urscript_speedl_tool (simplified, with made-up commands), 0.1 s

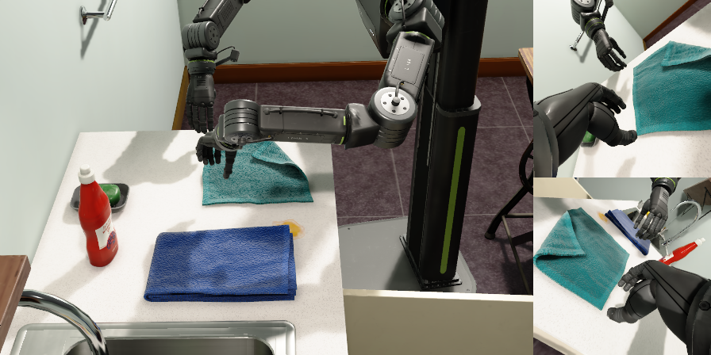R -175 1015 1538, 0 100 -4, -1 -4 -100, 40, tips 13 13 104, 18 65 105, 3 66 105, -10 66 102, -23 68 92. L -135 983 1322, -14 99 -1, 44 5 -90, 40, tips 13 -13 104, 18 -66 105, 3 -66 105, -10 -67 102, -23 -67 92. Camera 1990, -2 61 79, 100 4 0

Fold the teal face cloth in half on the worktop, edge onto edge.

right: speedl(in_tool([-0.003, -0.003, 0.006, 0.00, 0.00, 0.00]), a=5)
right: rq_move(128)
right: set_thumb([0.000, 0.000, 0.000])
right: set_index([0.000, 0.000, 0.000])
right: set_middle([0.000, 0.000, 0.000])
right: set_ring([0.000, 0.000, 0.000])
right: set_little([0.000, 0.000, 0.000])
left: speedl(in_tool([-0.043, -0.014, 0.081, 0.03, -0.04, 0.51]), a=5)
left: rq_move(128)
left: set_thumb([0.000, 0.000, 0.000])
left: set_index([0.000, 0.000, 0.000])
left: set_middle([0.000, 0.000, 0.000])
left: set_ring([0.000, 0.000, 0.000])
left: set_little([0.000, 0.000, 0.000])
